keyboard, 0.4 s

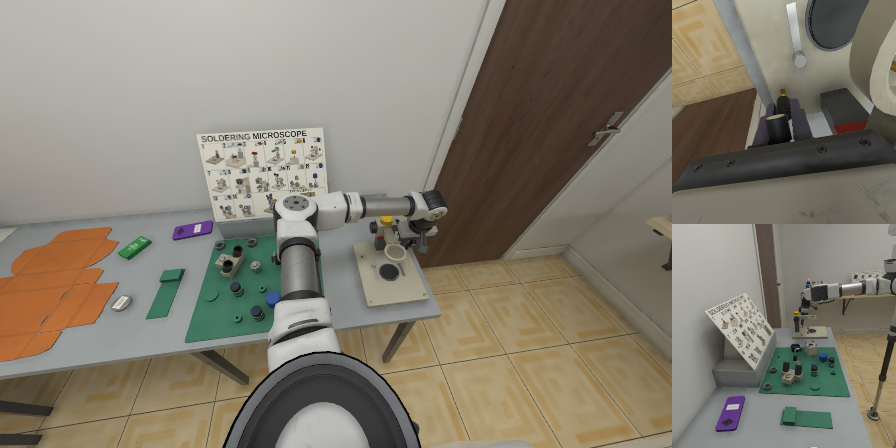R 248 610 497, -3 98 20, -99 0 -11, 19. Base. Camera 678, 0 72 70, 100 0 0

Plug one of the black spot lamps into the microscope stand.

> f3 x19
